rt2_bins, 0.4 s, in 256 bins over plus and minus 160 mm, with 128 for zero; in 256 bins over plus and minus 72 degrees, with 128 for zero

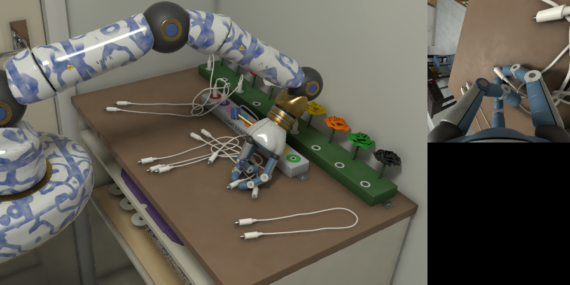R 493 -158 868, -64 -1 -77, 77 0 -64, 24, tips 0 28 102, 14 8 146, -13 7 146. Base. Camera -67 -922 1585, 45 70 -55, 85 -52 4

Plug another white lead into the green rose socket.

0 128 128 128 128 128 128 177 128 128 128 129 130 129 126 131 129 128 128 128
